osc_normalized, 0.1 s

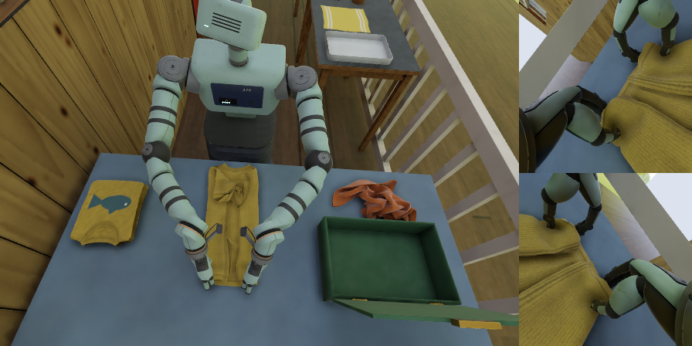R 719 -40 814, 0 0 -100, 95 32 0, 26, tips 13 22 103, 18 61 105, 4 62 105. L 722 93 814, 0 0 -100, -95 30 0, 28, tips 13 -21 104, 18 -62 105, 3 -61 105. Base. Camera 875 85 1697, -53 2 -85, -5 100 5

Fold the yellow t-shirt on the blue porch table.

[0.001, 0.000, 0.002, 0.000, 0.000, 0.000, 0.03, 0.000, -0.012, 0.001, 0.000, 0.009, -0.003, 0.000, 0.000, 0.000, 0.000, 0.000, 0.000, 0.000, 0.000, 0.000, 0.07, 0.000, 0.012, 0.001, 0.000, 0.000, 0.000, 0.000, 0.000, 0.000, 0.000, 0.000, 0.000]
